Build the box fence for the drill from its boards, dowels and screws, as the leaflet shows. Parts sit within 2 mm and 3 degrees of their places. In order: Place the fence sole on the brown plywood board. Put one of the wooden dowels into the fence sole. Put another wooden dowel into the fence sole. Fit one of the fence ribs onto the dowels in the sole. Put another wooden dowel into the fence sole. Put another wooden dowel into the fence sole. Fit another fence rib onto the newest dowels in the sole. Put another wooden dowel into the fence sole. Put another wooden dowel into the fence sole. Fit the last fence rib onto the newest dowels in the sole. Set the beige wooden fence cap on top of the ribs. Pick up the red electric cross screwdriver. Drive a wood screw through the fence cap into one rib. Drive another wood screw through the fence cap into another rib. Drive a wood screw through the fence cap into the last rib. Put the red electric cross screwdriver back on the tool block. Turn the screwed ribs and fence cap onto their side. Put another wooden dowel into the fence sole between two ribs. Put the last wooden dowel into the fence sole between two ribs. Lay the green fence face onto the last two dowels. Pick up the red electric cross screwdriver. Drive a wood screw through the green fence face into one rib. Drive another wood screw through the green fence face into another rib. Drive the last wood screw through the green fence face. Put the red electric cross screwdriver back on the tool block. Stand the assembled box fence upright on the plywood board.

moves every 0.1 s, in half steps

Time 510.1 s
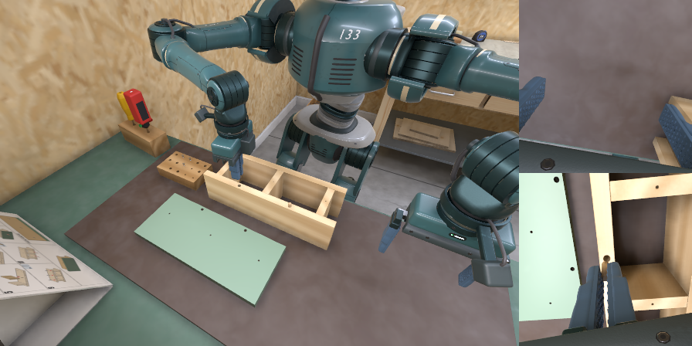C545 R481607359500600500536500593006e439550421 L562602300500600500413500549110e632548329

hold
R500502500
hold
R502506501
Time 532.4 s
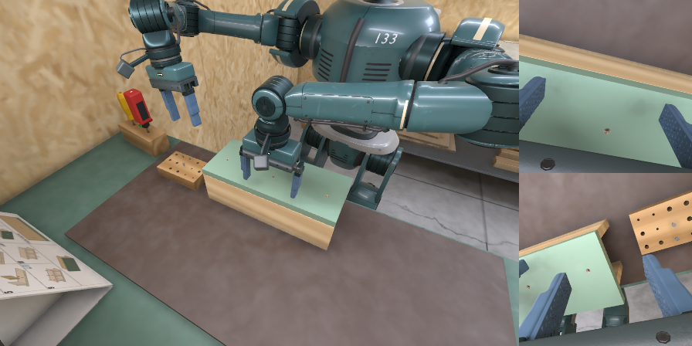C545 R452581380511598486421517559070e443546460 L501607351498600500412498547110e571541320

R415500584506500505500 L476502515501504496500
R413502587508498506500 L488502506
R414502585508498506500
R414502585506500505500 L500500500
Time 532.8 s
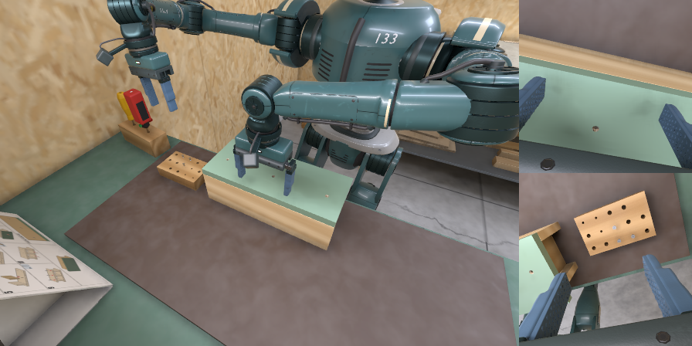C545 R431581400507599491420511559070e444548474 L498608353500600501413499549110e567542322

R414500585506500505500
R414500585508498506500e511502538
R414502585508498506500e510500533
R414502585508500506500e510502527
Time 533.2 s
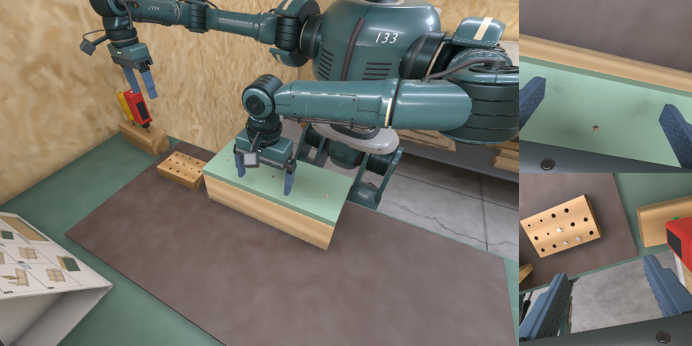C545 R413581419504600495420506559070e447549482 L498608353499600501413499549110e567541322

R416502582505500506500e507502520
R424500575505500506500
R435500564506500505500
R456500542
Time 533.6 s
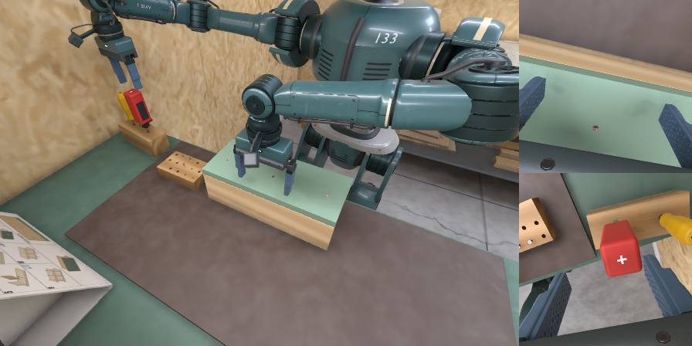C545 R398582434501600499420501559070e448549485 L498608353499600501413499549110e567541322

R472500524503498502500
R487500510
hold
hold
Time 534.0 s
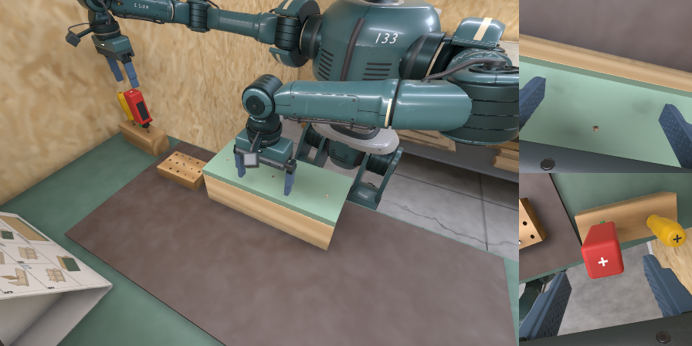C545 R396582436500600500419500559070e447549485 L498608353499600501413499549110e567541322

hold
R500500500
R500502500 L500504500
R500508500 L500508500
R501518498502500501500 L502514501498500499500
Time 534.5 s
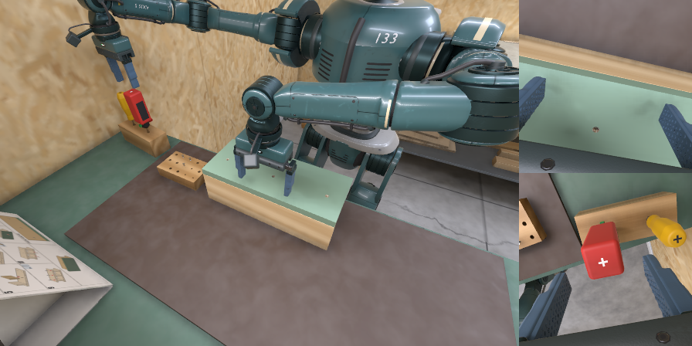C545 R396582436500600500419500559070e448549485 L498608353499600501413499549110e567542322

R501530498 L500522503
R500544500502500501500 L500526503
R502558501 L500526500
R502564501 L500524500
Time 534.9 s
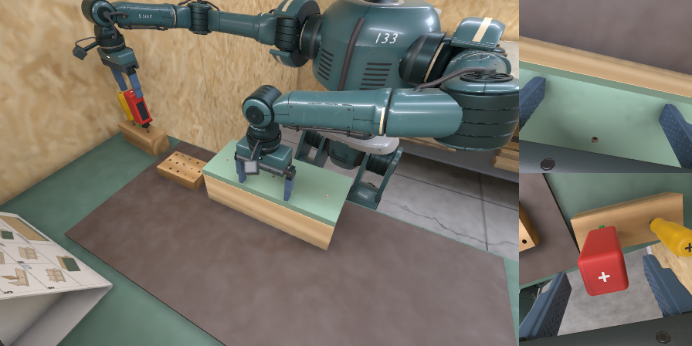C545 R396589436499600501419498559070e448552487 L498613354500600500413500549110e566544322

R500568500 L502528501
R498566499 L502534501
R498558499 L502538501
R498544499 L502540501
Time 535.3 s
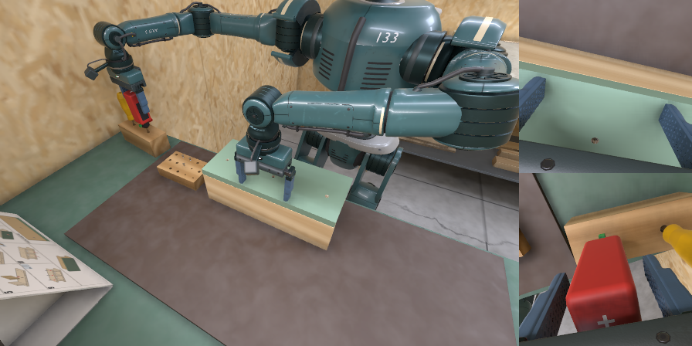C545 R396604436499600501419498559070e449554488 L498613353500600500413500549110e566544322

R497530498
R497516498
R497506498 L502540501
hold
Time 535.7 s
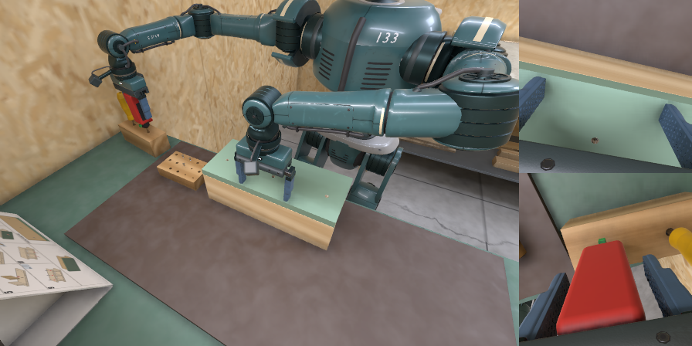C545 R396608436499600501419498559070e449555488 L498613353500600500413500549110e566544322

R497502498500500500460
R497502498500500500460
R497502498500500500460
R495502496500500500460
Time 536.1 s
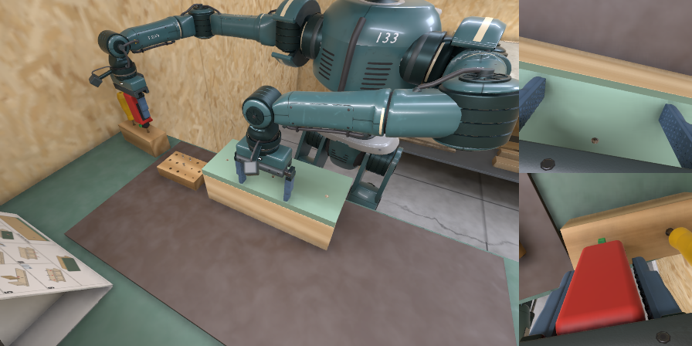C545 R396608436498600501419498559047e449555489 L498613353500600500413500549110e566544322

R495502496500500500460
R498502496501500498490
R498502496500500500490
R498502496500500500490
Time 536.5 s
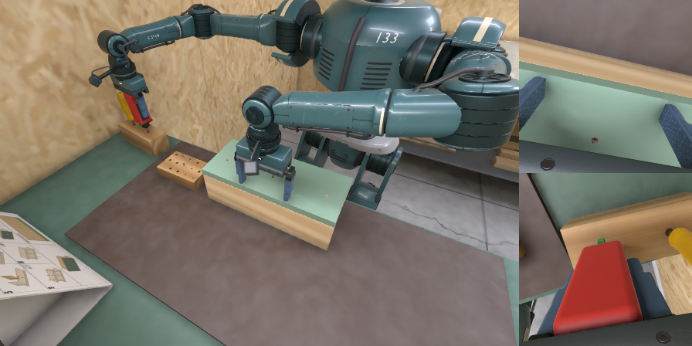C545 R396608436498600501419498559042e449555489 L498613353500600500413500549110e566544322

hold
hold
hold
hold
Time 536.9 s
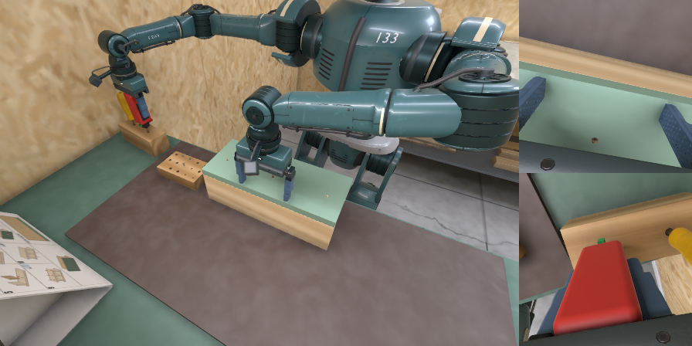C545 R396608436498600501419498559042e449555489 L498613353500600500413500549110e566544322

R497492498 L502532501
R497478498 L502522501
R497454498 L503500500
R498436496 L508480496500500500460
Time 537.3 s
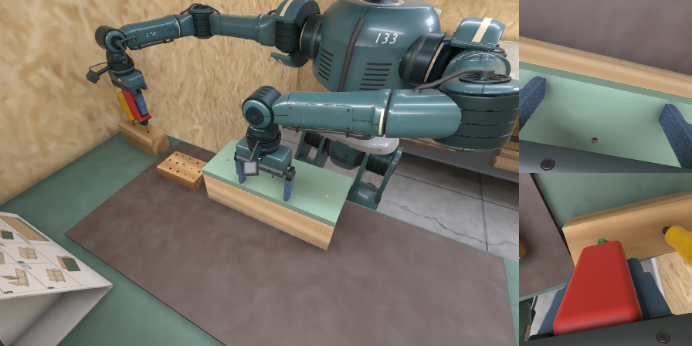C545 R396606436499600501419498559042e449555488 L498613353500600500413500549110e566544322

R500422497 L531470478500500500460
R502422497499502502500 L557474460499500502460
R518438483499512502500e497480490 L577488443502500501460
R535458464500526500500 L590498433500500500462e598490459
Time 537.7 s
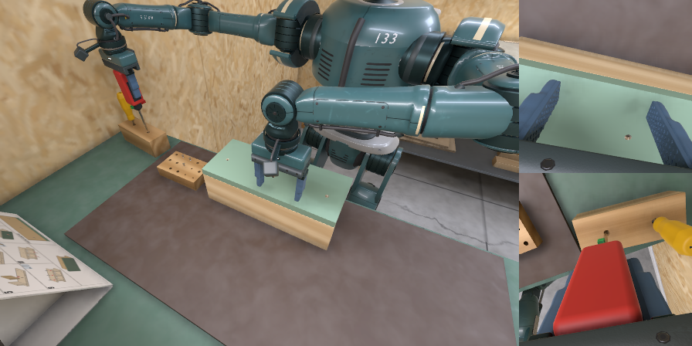C545 R397589435499600501421498562042e448551487 L509608346500600500413500549079e578541316

R557482440500540500500 L594502431e604494465
R573500425500552500500 L594502431e609498471
R583510419497558500500 L596502432e611508478
R585508416497560500500 L595502429e610506487
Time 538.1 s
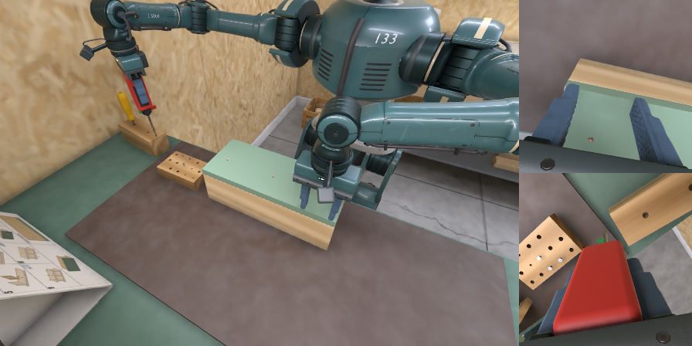C545 R411588420499600501447499585042e447550483 L529608331499600500413500549050e601541310

R584508418498560499500 L594502431e608508496
R581508418498558499500 L594502431e606508505
R572508427498552499500 L596504432501500498500
R560506440498544499500 L592502434
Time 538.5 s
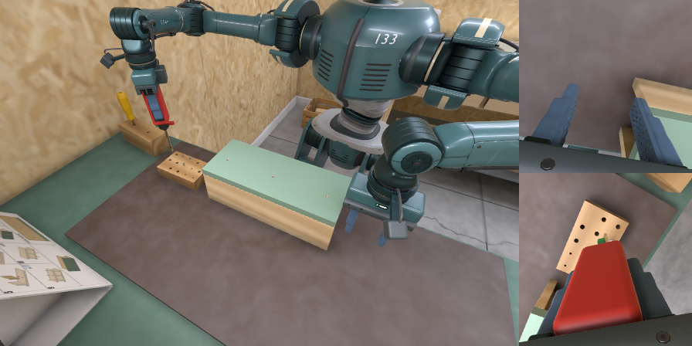C545 R428590403500600500486500599042e444549475 L549609316500600500413500549050e624543310

R543504459500532500500 L583502439
R526502475500520500500 L568502449
R511500488 L549502464
L528500479
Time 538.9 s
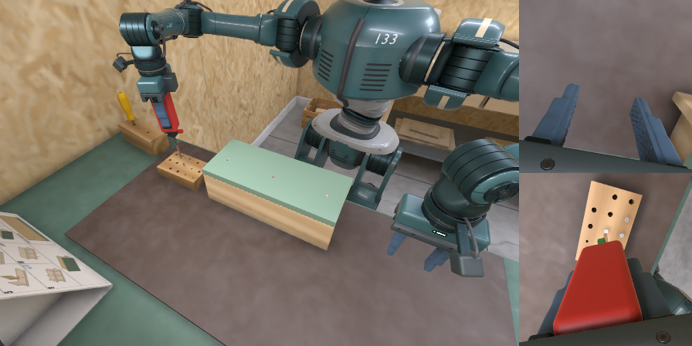C545 R435590397500600500502500600042e443549470 L562609306500600500413500549050e638546314

L513500492
L504500498
hold
hold
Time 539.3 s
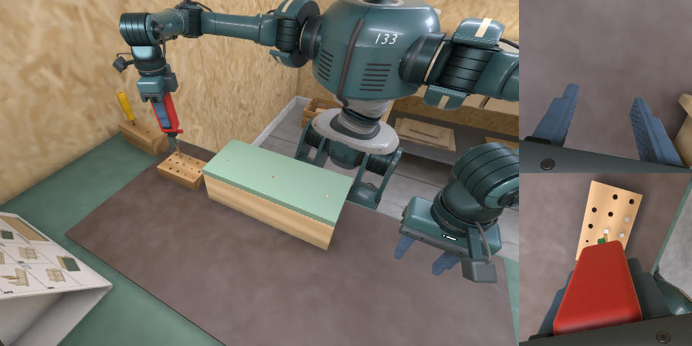C545 R434590397500600500502500600042e443549470 L565609304500600500413500549050e640547315

R500502500
R503504500499500502500
R504508501
R503510502500500503500
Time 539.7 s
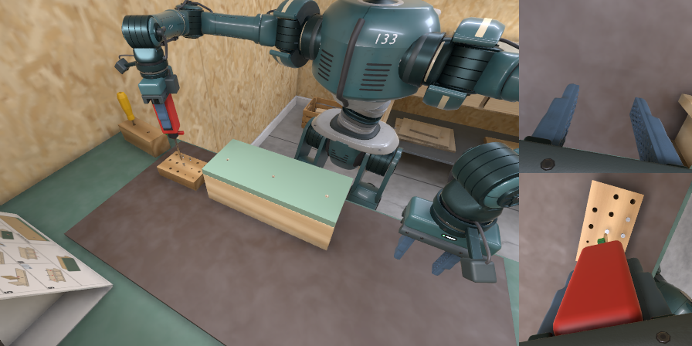C545 R435592397499600499502501600042e443549470 L565609304500600500413500549050e640547315

R503512502
R502512501
R500512500
R500512500
